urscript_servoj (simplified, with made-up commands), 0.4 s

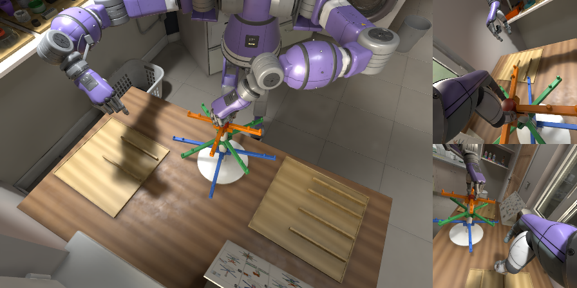R joints 94 74 -61 75 122 -81 -42, 479 -384 317, -11 24 -97, 68 73 10, 29, tips 15 16 125, 15 77 125, 6 43 74, -10 40 66. L joints 117 27 -93 101 91 -52 9, 472 -62 285, 0 -1 -100, -39 92 -1, 16, tips 21 -25 124, 15 -68 126, 6 -45 63, -10 -43 56. Torso joints 478. Base. Camera 930 -16 918, -51 -8 -86, -14 99 -1
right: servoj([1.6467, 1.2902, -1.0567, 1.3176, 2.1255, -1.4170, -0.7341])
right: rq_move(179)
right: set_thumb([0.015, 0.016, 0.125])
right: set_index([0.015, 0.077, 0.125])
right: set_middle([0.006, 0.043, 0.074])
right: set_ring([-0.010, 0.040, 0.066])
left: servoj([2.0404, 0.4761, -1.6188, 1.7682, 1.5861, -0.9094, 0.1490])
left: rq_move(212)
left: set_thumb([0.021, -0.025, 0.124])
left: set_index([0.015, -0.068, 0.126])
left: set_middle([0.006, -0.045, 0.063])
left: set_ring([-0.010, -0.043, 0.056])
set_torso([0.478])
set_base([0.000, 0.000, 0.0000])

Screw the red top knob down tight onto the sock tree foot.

right: set_middle([0.006, 0.044, 0.074])
right: set_ring([-0.010, 0.040, 0.067])
left: servoj([2.0400, 0.4746, -1.6181, 1.7690, 1.5866, -0.9090, 0.1493])
left: rq_move(199)
left: set_thumb([0.024, -0.021, 0.124])
left: set_index([0.014, -0.073, 0.126])
left: set_middle([0.006, -0.044, 0.063])
left: set_ring([-0.010, -0.042, 0.056])
set_base([0.000, 0.000, -0.0001])
